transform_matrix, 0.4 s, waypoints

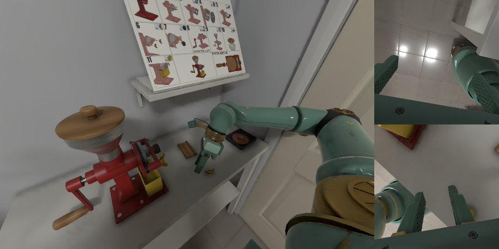R 388 -248 72, 0 46 -89, 72 -62 -32, 36. L 330 465 182, 0 0 -100, 0 -100 0, 110. Base. Head -34 34. Camera 171 -50 455, 68 -47 -56, -57 -83 0
right matrix: 0.695 0.719 0.000 0.388 0.638 -0.616 0.462 -0.248 0.332 -0.321 -0.887 0.072; gripper: 0.036
left matrix: 1.000 0.001 -0.003 0.330 0.001 -1.000 0.001 0.465 -0.003 -0.001 -1.000 0.182; gripper: 0.110
base: 0.000 0.000 0.000
head: -0.601 0.600

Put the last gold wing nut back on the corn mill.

right matrix: 0.633 0.774 0.002 0.379 0.774 -0.633 0.016 -0.299 0.013 -0.008 -1.000 0.058
